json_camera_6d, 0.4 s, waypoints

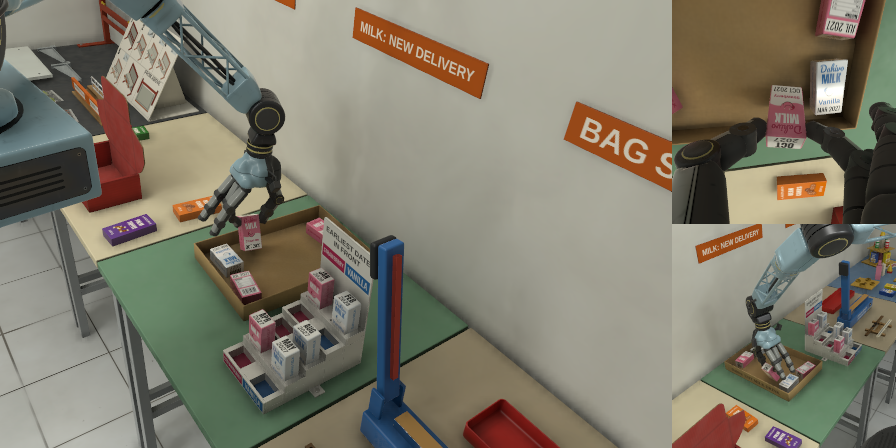R -207 -16 1442, -18 83 52, -85 14 -51, 42, tips 0 -31 176, 30 103 172, 0 34 178, -30 110 169. Camera 925, 8 -82 -57
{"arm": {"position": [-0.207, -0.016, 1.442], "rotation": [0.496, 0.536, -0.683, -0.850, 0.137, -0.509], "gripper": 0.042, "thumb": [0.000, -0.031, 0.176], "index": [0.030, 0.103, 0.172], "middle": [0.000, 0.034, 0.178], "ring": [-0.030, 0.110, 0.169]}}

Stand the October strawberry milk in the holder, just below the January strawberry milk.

{"arm": {"position": [-0.203, -0.047, 1.420], "rotation": [0.498, 0.531, -0.686, -0.848, 0.134, -0.512], "gripper": 0.027, "thumb": [0.000, -0.027, 0.174], "index": [0.030, 0.099, 0.174], "middle": [0.000, 0.026, 0.176], "ring": [-0.030, 0.109, 0.170]}}
